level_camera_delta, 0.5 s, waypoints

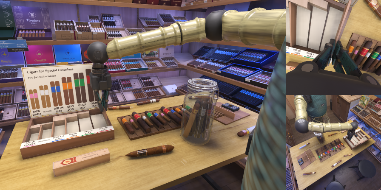R -174 324 708, -1 100 4, 91 -1 41, 4. Base. Camera 1189, 0 36 93, 100 -1 0

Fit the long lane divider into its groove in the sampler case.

R409514456501503501496 B500500500
